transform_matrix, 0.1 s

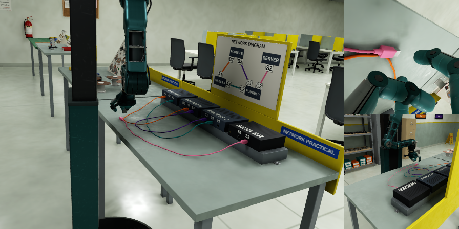R 72 216 906, -11 65 -75, -14 74 66, 40, tips 0 30 107, 24 14 153, -24 14 152. Base. Camera -152 -1222 1369, 31 90 -30, 95 -31 7
matrix: -0.984 -0.137 -0.114 0.072 -0.178 0.742 0.646 0.216 -0.004 0.656 -0.755 0.906; gripper: 0.040; thumb: 0.000 0.030 0.107; index: 0.024 0.014 0.153; middle: -0.024 0.014 0.152
base: 0.000 0.000 0.000

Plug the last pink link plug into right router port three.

matrix: -0.982 -0.137 -0.127 0.071 -0.187 0.730 0.658 0.216 0.002 0.670 -0.742 0.906; index: 0.024 0.013 0.153; middle: -0.023 0.014 0.152
